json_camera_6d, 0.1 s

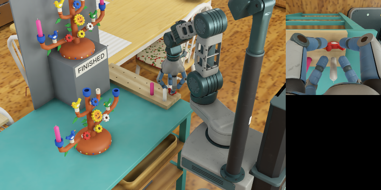R 137 -41 1925, 1 79 62, 12 61 -78, 41, tips 0 -30 157, 30 0 157, 0 30 157, -30 0 157. Base. Camera 2072, -1 -79 -62
{"arm": {"position": [0.137, -0.041, 1.925], "rotation": [0.993, -0.081, 0.086, 0.117, 0.611, -0.783], "gripper": 0.041, "thumb": [0.000, -0.030, 0.157], "index": [0.030, 0.000, 0.157], "middle": [0.000, 0.030, 0.157], "ring": [-0.030, 0.000, 0.157]}, "base": [0.000, 0.000, 0.000]}

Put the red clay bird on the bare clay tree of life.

{"arm": {"position": [0.138, -0.024, 1.939], "rotation": [0.993, -0.082, 0.089, 0.121, 0.612, -0.781], "gripper": 0.042, "thumb": [0.000, -0.031, 0.157], "index": [0.031, 0.000, 0.157], "middle": [0.000, 0.030, 0.157], "ring": [-0.031, 0.000, 0.157]}, "base": [0.000, 0.000, 0.000]}
